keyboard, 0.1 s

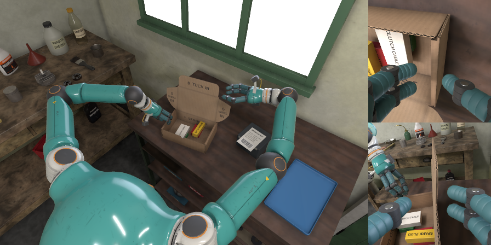R 158 670 741, -89 24 39, 43 16 89, 39, tips 0 -29 145, 12 27 146, -12 27 147. L -124 817 736, 41 88 22, -84 27 47, 27, tips 0 23 145, 12 -22 147, -12 -22 147. Base. Camera 1735, -3 75 66, 100 4 0

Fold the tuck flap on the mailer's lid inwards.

-
